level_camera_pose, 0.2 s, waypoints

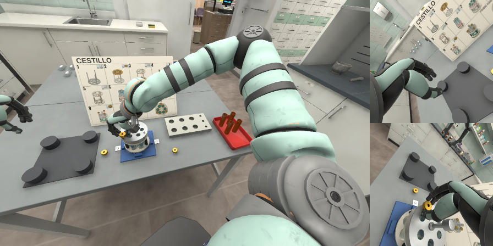R -190 381 298, 0 100 0, -99 0 17, 22, tips 12 22 104, 20 57 105, 5 56 106. L -419 294 243, 0 100 0, 30 0 -95, 28, tips 13 -19 105, 20 -59 106, 5 -60 106. Base. Camera 496, 7 71 70, 100 -9 0
R452595324500600500401500517022t500500500i500500500m500500500 L395574311500600500530500405028t500500500i500500500m500500500 B500500500

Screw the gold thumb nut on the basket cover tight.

R452595325500600500401500517019t501503500i500500501m500497499
